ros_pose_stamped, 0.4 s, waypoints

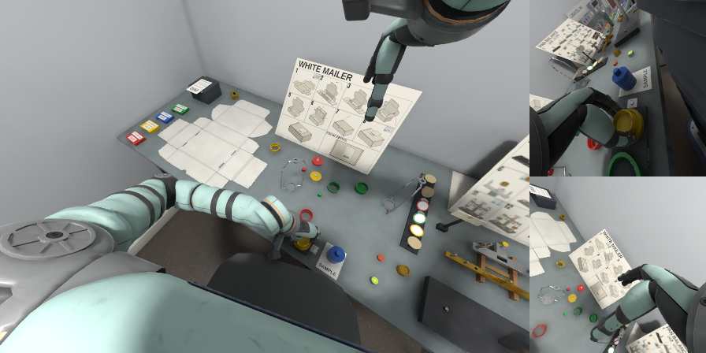R 406 -54 427, -1 0 -100, 100 -2 -1, 81, tips 13 -10 103, 18 89 104, 3 90 105. L 274 -32 30, -3 -1 -100, -37 93 0, 36, tips 14 -14 105, 18 -63 105, 4 -63 105. Base. Head 17 52. Camera 118 22 595, 51 18 -84, 29 -96 -3
right_pose: {position: {x: 0.4061, y: -0.0539, z: 0.4272}, orientation: {x: -0.714, y: -0.700, z: 0.004, w: 0.005}}
right_gripper: {position: 0.0806}
right_thumb: {thumb_x: 0.0126, thumb_y: -0.0103, thumb_z: 0.1033}
right_index: {index_x: 0.0178, index_y: 0.0890, index_z: 0.1043}
right_middle: {middle_x: 0.0034, middle_y: 0.0896, middle_z: 0.1053}
left_pose: {position: {x: 0.2742, y: -0.0325, z: 0.0296}, orientation: {x: 0.187, y: -0.982, z: 0.002, w: 0.015}}
left_gripper: {position: 0.0362}
left_thumb: {thumb_x: 0.0144, thumb_y: -0.0142, thumb_z: 0.1045}
left_index: {index_x: 0.0175, index_y: -0.0632, index_z: 0.1054}
left_middle: {middle_x: 0.0040, middle_y: -0.0627, middle_z: 0.1053}
base: {forward: 0.0000, left: 0.0000, turn_left: 0.000}
head: {pan: 0.299, tilt: 0.901}

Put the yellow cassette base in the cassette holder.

right_pose: {position: {x: 0.4062, y: -0.0536, z: 0.4272}, orientation: {x: -0.714, y: -0.700, z: 0.006, w: 0.006}}
left_pose: {position: {x: 0.2736, y: -0.0330, z: 0.0282}, orientation: {x: 0.187, y: -0.982, z: 0.001, w: -0.002}}
left_gripper: {position: 0.0213}
left_thumb: {thumb_x: 0.0149, thumb_y: -0.0288, thumb_z: 0.1022}
left_index: {index_x: 0.0170, index_y: -0.0536, index_z: 0.1036}
left_middle: {middle_x: 0.0034, middle_y: -0.0574, middle_z: 0.1035}
base: {forward: 0.0002, left: 0.0002, turn_left: 0.000}
